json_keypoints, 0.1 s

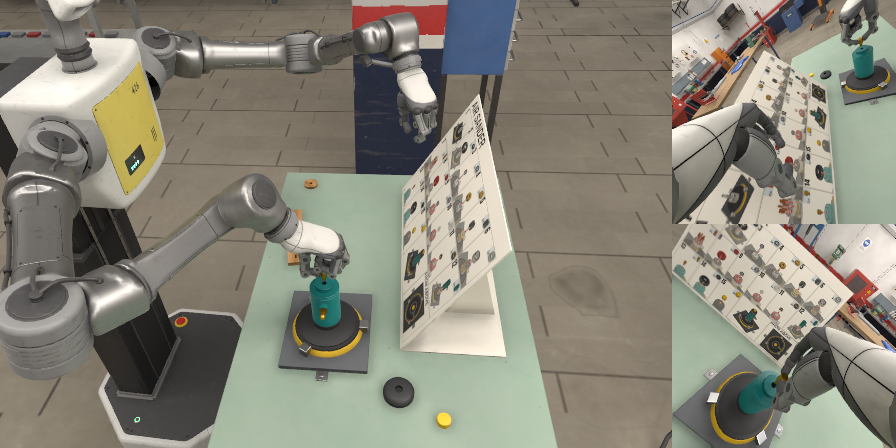R 578 -247 178, 0 0 -100, 98 18 0, 2, tips 18 38 122, 19 64 124, 7 49 68, -11 46 60. L 731 138 254, 0 0 -100, -54 84 0, 15, tips 16 -29 122, 18 -72 124, 7 -47 80, -11 -44 71. Base. Camera 729 -917 910, -13 74 -66, 99 14 -4
{"right": {"points": [577.2, -246.9, 297.6, 566.8, -249.1, 177.5, 588.3, -245.1, 177.6], "thumb": [17.6, 38.1, 122.0], "index": [19.1, 63.7, 123.5], "middle": [6.8, 48.6, 68.0], "ring": [-10.7, 46.4, 59.8]}, "left": {"points": [731.2, 138.3, 374.1, 721.8, 153.0, 254.1, 740.6, 123.9, 254.0], "thumb": [16.1, -28.7, 121.8], "index": [17.9, -72.4, 123.9], "middle": [6.9, -46.7, 80.0], "ring": [-10.8, -43.7, 71.3]}, "base": [0.0, 0.0, 0.000]}

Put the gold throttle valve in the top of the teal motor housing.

{"right": {"points": [576.5, -249.2, 296.5, 568.0, -250.2, 176.4, 587.7, -246.6, 176.7], "thumb": [18.5, 43.6, 120.2], "index": [19.8, 58.8, 121.5], "middle": [6.8, 48.6, 67.9], "ring": [-10.7, 46.0, 60.2]}, "left": {"points": [731.1, 138.4, 374.1, 721.8, 152.9, 254.1, 740.4, 124.0, 254.1], "thumb": [16.2, -28.6, 121.8], "middle": [6.9, -46.8, 80.2], "ring": [-10.9, -43.9, 71.0]}, "base": [0.2, -0.1, 0.000]}
